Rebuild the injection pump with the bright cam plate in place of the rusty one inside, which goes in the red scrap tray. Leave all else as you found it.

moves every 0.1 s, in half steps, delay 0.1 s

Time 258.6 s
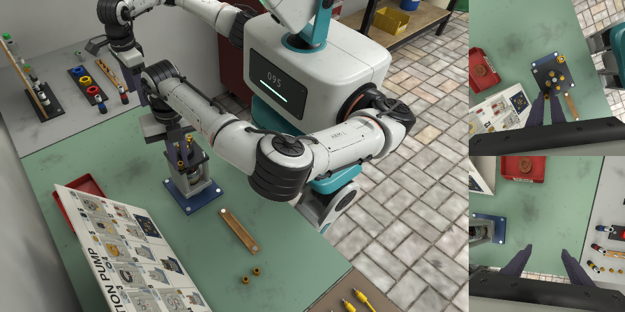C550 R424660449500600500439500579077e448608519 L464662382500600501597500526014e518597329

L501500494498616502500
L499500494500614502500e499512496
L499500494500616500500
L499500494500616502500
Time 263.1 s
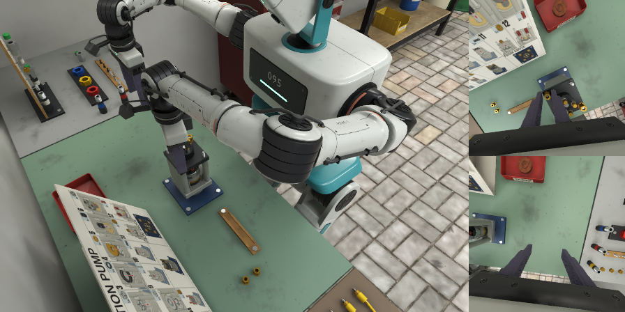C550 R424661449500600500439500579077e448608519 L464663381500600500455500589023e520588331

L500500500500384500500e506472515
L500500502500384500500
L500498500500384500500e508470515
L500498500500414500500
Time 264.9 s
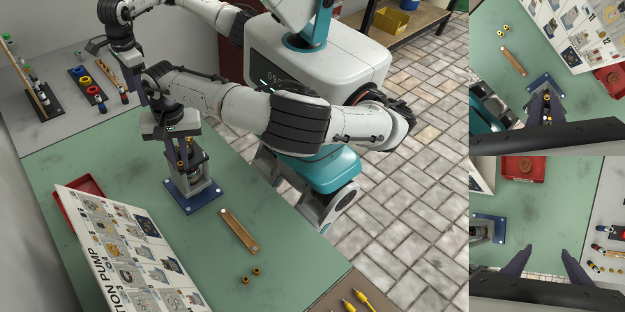C550 R424660449500600500439500579077e448607519 L465662381500600500400500493014e522580335

L500500500500614500500
L500500500500616500500e494528487
L502500500500616500500
L502500500500616500500e495522491
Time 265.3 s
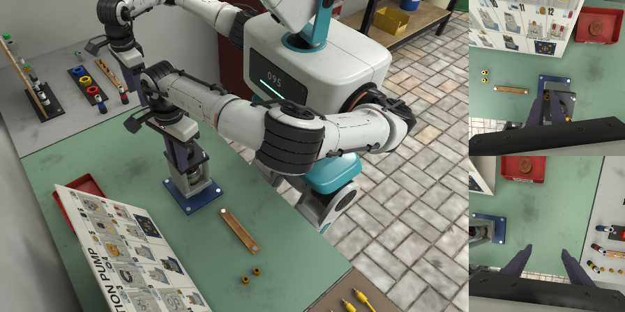C550 R424661449500600500439500579077e448607519 L464663381500600500428500569014e520586332

L502500498500616500500
L502500498500616500500
L502500498500616500500e497520492
L503500496500616500500
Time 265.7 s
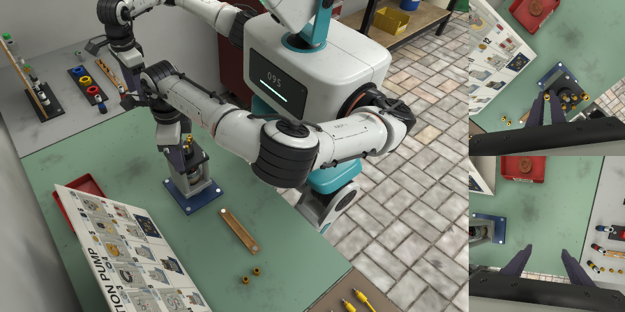C550 R424661449500600500439500579077e448608519 L464663382500600500506500600014e519592330

L503500496500616500500
L503500494500616500500e499516494
L503500494500616500500
L503500494500616500500
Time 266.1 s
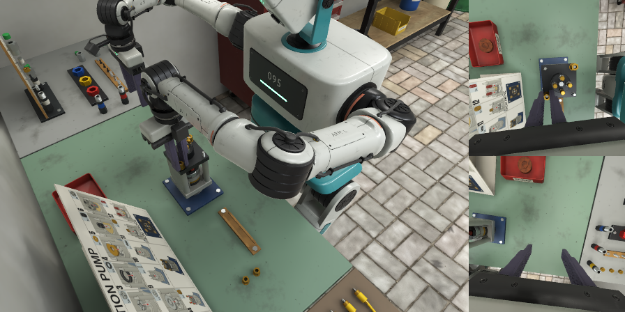C550 R424661449500600500439500579077e448608519 L464663382500600500581500559014e518596329

L501500494500616500500e499516494
L501500494498616500500
L501500494498616502500
L499500494500616502500e498510498
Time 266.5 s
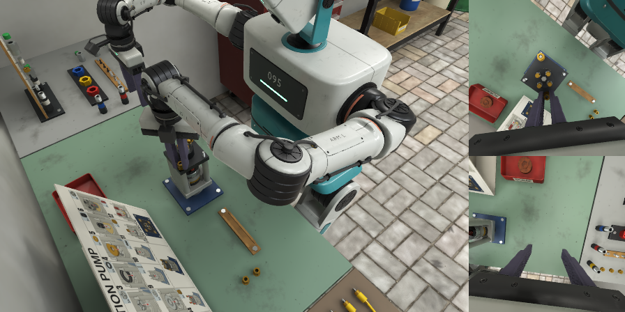C550 R424660449500600500439500579077e448607519 L465663382500600500597500476014e517600328

L499500494500614500500
L499500494500614502500
L497500494500616502500e498512498
L497500496500616502500
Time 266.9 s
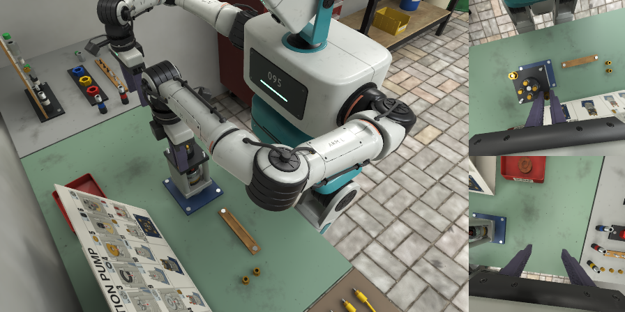C550 R424660449500600500439500579077e448608519 L465663382500600500544500410014e516603328

L497500496500616502500
L497500496500586502500e500504498
L496500497500538502500
hold
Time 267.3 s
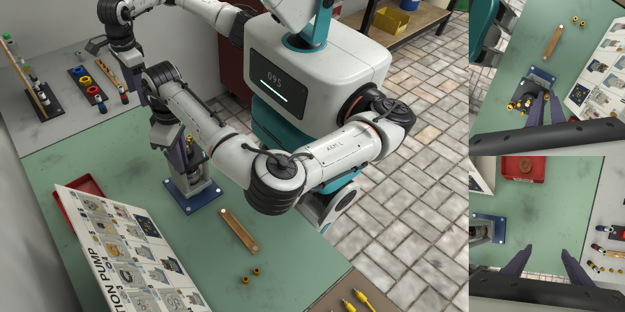C550 R424660449500600500439500579077e448607519 L465663382501600500468500405014e516605328

L496500497500500502500
L496500497500500502510
L496500497500500502509
hold
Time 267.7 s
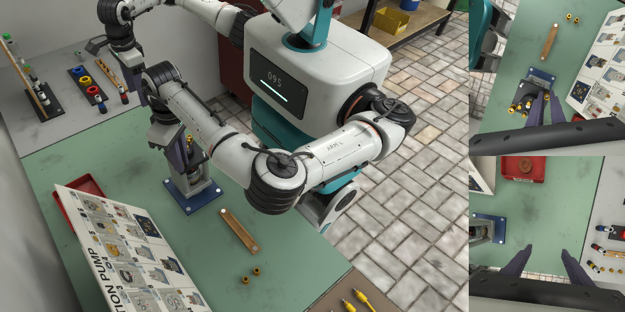C550 R424660449500600500439500579077e448607519 L465663382501600500463500407014e516605328

hold
L500500500500498500500
L500500500500468500500
L500500502500422500500
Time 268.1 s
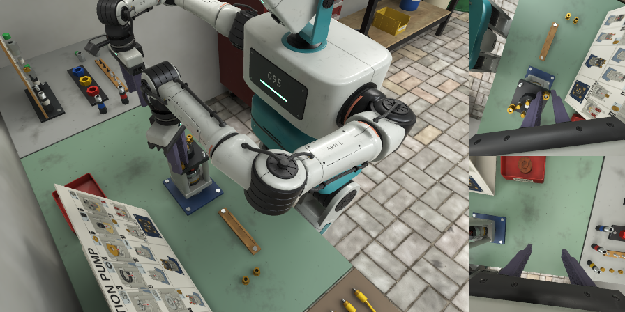C550 R424660449500600500439500579077e448607519 L464663381500600500464500407023e516605328

L500500502500394500500e502486502
L500500500500386500500
L500500498500384500500
L500500500500382500500e504484501
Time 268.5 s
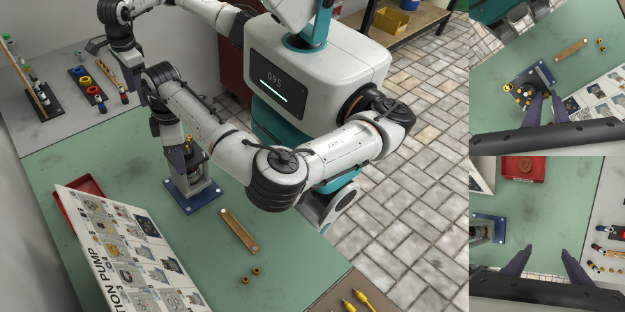C550 R424661449500600500439500579077e448608519 L464663381500600500532500405023e516603328

L500500500500382500500
L500500500500384500500
L502500500500384500500e504486501
L500500500500384500500
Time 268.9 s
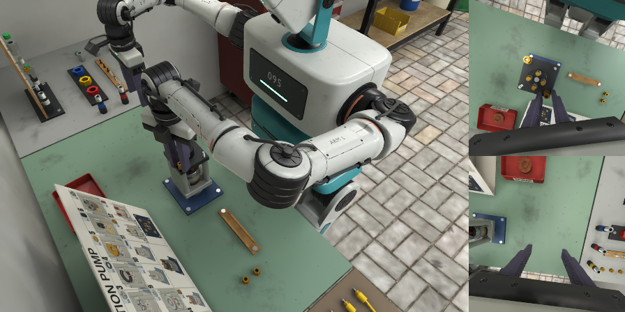C550 R424660449500600500439500579077e448608519 L464663381500600500593500464023e517600328

L500500500500384500500e503480504
L500500500500384500500
L500498500500384500500
L500500500500384500500e503480504
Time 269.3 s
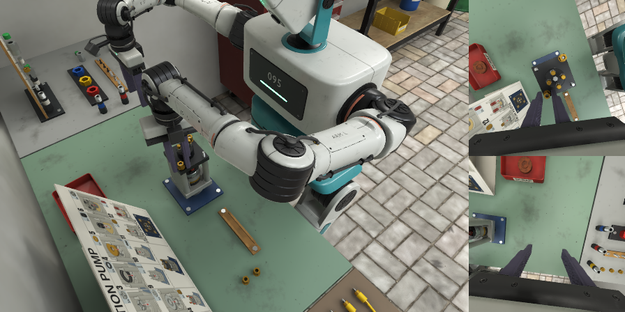C550 R424661449500600500439500579077e448608519 L464663381500600500587500549023e518596328

L500500500500384500500
L500500500500384500500e505478507
L500500500502384500500
L500500500502384500500e505476507
